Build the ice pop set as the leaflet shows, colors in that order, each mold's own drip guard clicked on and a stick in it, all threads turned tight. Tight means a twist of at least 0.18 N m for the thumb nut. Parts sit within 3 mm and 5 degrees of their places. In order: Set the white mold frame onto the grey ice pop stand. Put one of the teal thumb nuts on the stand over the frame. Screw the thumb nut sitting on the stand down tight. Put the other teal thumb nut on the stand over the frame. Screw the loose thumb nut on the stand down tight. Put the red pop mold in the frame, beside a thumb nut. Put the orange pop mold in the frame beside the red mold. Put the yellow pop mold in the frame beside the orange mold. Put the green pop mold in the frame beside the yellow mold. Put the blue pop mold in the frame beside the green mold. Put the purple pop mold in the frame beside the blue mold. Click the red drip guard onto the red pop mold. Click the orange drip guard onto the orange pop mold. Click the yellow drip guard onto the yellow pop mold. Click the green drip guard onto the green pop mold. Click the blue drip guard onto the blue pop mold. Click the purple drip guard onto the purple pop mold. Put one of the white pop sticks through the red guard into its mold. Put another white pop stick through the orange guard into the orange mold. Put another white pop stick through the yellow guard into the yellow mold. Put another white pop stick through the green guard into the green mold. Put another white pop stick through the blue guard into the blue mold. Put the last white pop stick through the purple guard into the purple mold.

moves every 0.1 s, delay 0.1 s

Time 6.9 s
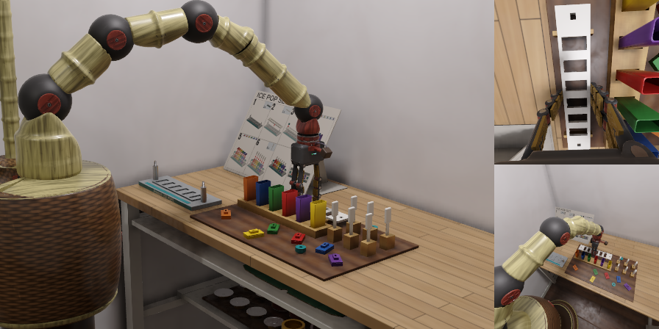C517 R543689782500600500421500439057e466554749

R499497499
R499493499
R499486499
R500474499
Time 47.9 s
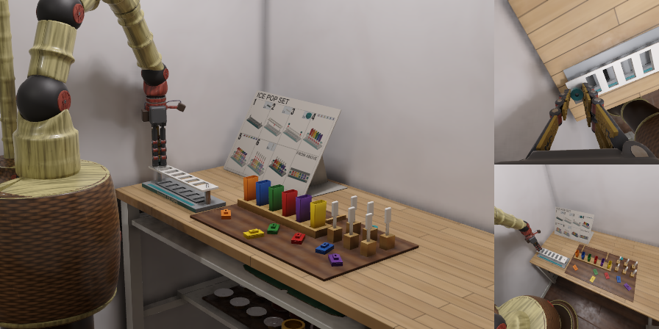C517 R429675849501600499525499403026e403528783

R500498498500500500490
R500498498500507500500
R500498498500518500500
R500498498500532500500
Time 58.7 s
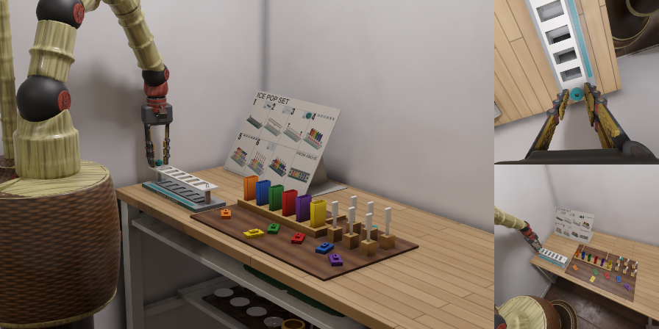C517 R429676849500600499416500445034e403528783

R499498499500445500500
R500498499500445500500
R500498499500444499500
R500498499500447500500
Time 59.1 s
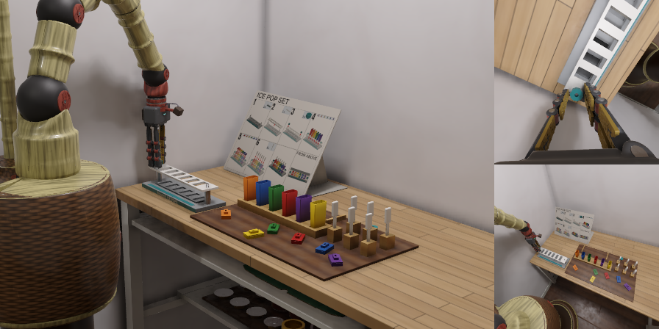C517 R429676849500600499479499402034e403528783

R499498499500457500500
R499498499500470500500
R499498498500485500500
hold
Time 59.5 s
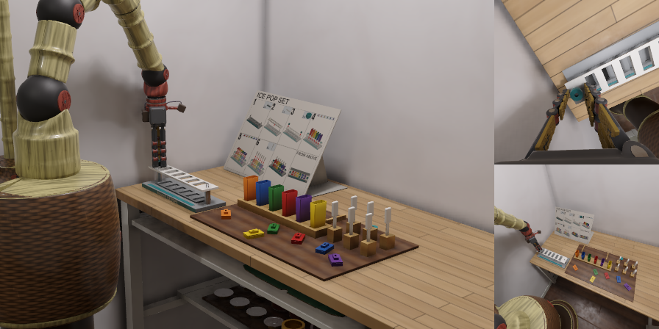C517 R429676849500600499525499403034e403528783

hold
R500498499501500500484
hold
hold
hold
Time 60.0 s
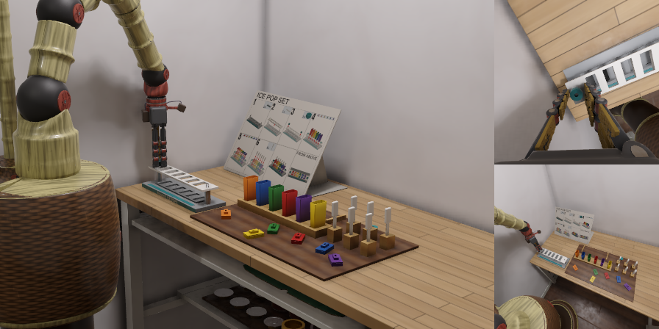C517 R429676849500600500525500403032e403528783

hold
hold
hold
hold
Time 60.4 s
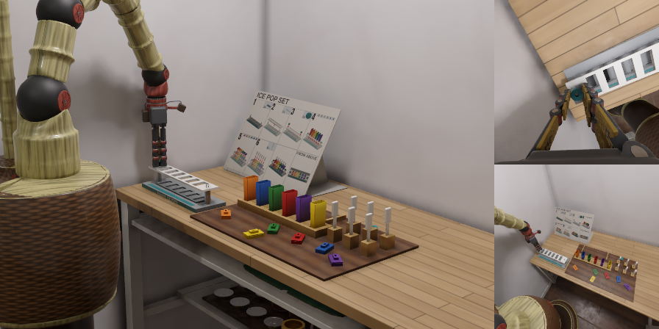C517 R429676849500600500525500403026e403528783

R499498498499504500490
R499498498500513500500
R499498498500526500500
R499498498500540500500
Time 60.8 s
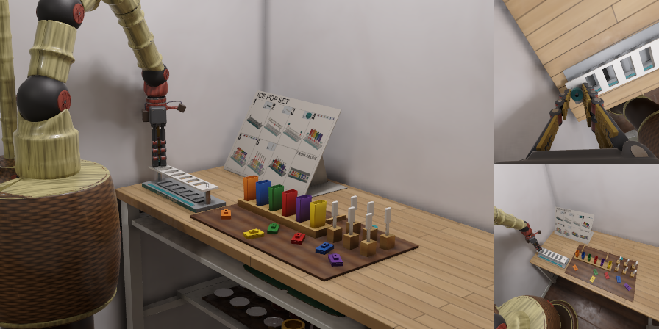C517 R429676849500600500513500401026e403528783

R499498498500550500500
R499498498500555500500
R499498498500556500500
R499498498500556500500
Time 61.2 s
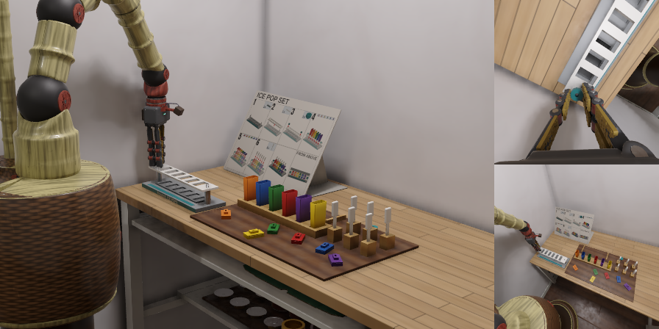C517 R429676849500600499446499416025e403528783

R499498498501556500500
R499498499501556500500
R499498499501556500500
R499498499501556500500
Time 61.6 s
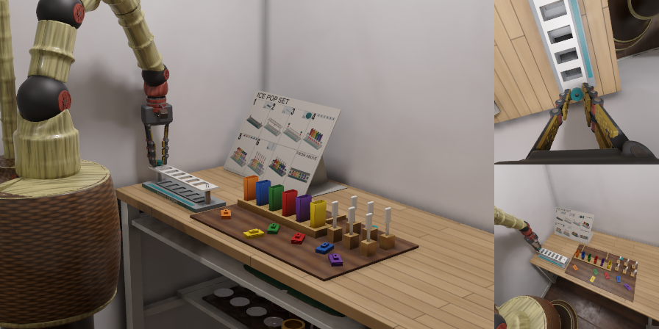C517 R429676849500600499402500478025e403528783

R500498499501556500500
R500498499501555500500
R500498499501555499500
R500498499501556499500
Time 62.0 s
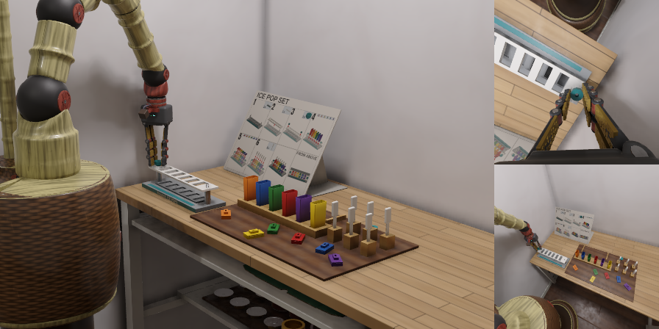C517 R429676849500600499415500553025e403528783

R500498499501553500500
R500498499500543500500
R501498499500530500500
R501498499500515500500
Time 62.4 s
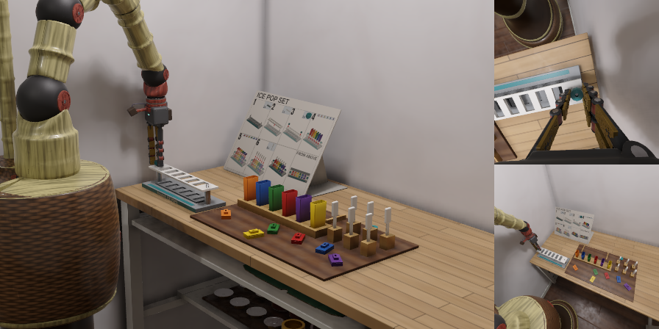C517 R429676849500600499467501594025e403528783

R501498499500505500500
hold
hold
R500498499500500500500
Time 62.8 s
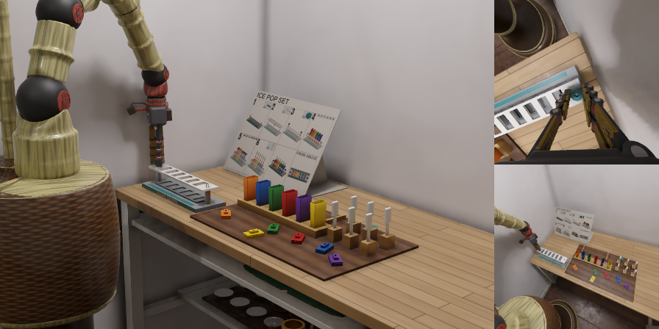C517 R429676849500600499476501597025e403528783

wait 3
R500498499500499500510
R500498499500499500509
hold
hold
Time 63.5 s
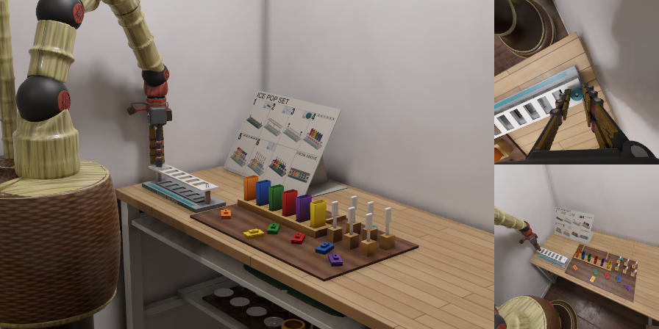C517 R429676849500600499476501597029e403529783

hold
R499498498
R499498498500498500500
R500498498500489499500
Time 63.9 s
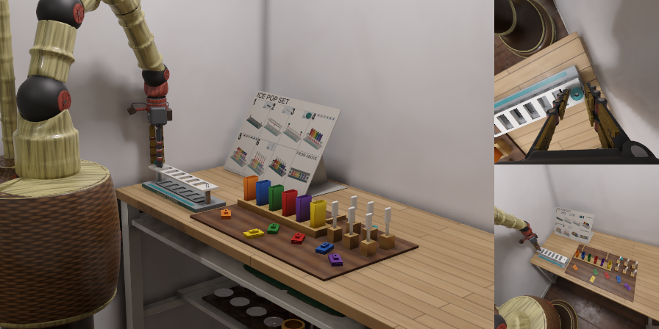C517 R429676849500600499475501597034e403528783

R500498499500477499500
R500498499500462500500
R500498499500451500500
R500499499500446500500
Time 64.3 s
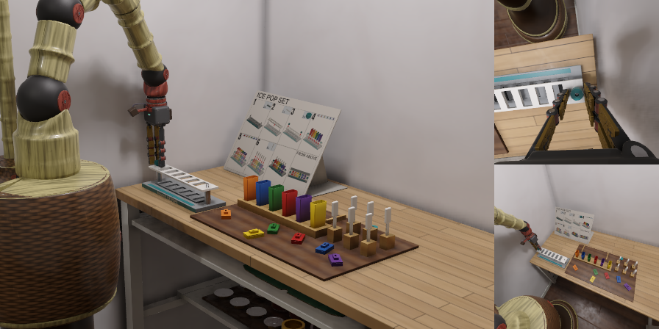C517 R429676849500600499433501574034e403528783

R500498499500445500500
R499498499500444500500
R500498499500444500500
R499499498500444500500
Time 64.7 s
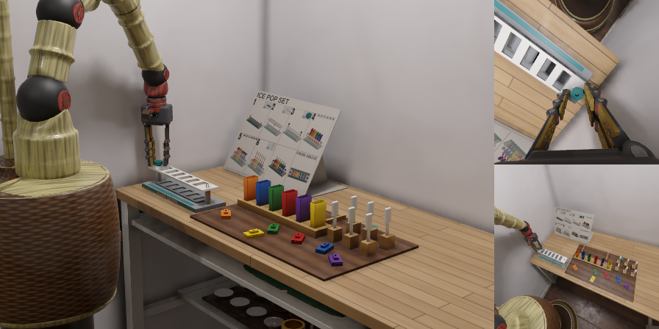C517 R429676849500600499400500505034e403528783

R500498498500444500500
R499498499500444500500
R500498499500445500500
R499498499500445500500
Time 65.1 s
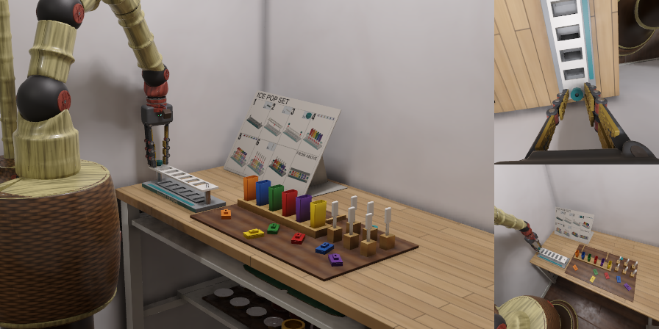C517 R429676849500600499426500433034e403528783

R500498499500444500500
R499498499500444499500
R500498498500446499500
R499498498500456500500
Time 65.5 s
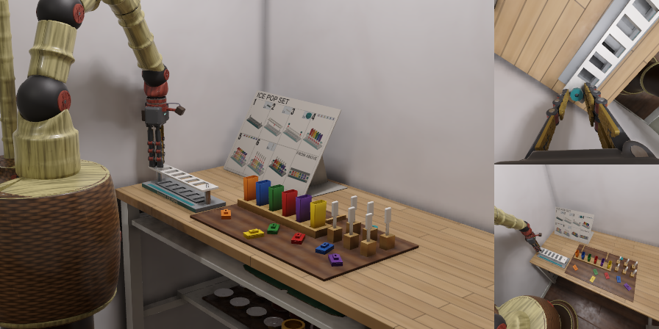C517 R429676849501600499494499400034e403528783

R500498498500467500500
R500498499500482500500
hold
R499498499
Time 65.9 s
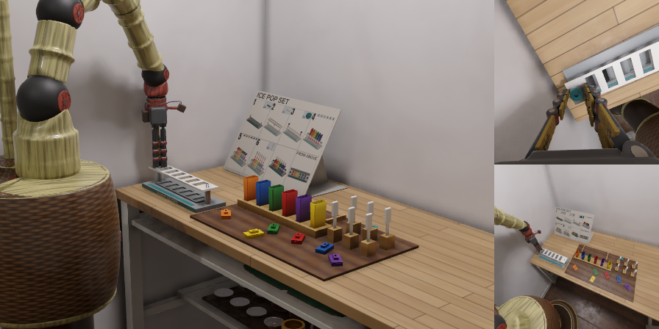C517 R429676849500600499525499403034e403528783

R499499499500500500484
hold
hold
hold
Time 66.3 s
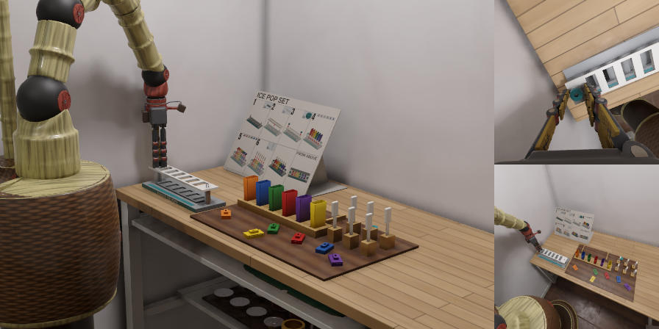C517 R429676849500600499525499403034e403528783

hold
hold
hold
hold
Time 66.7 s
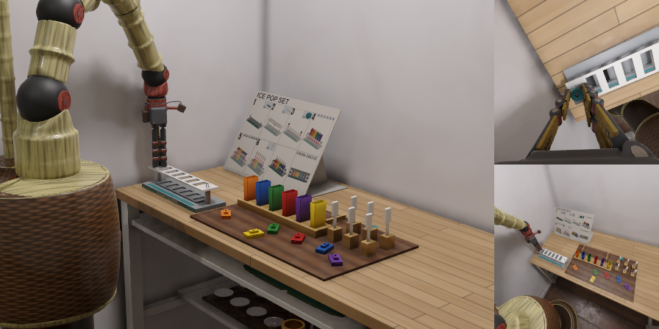C517 R429676849500600499525499403026e403528783

hold
R499498498500500500490
R499498498500502500500
R499498498500511500500
R500498498500522500500
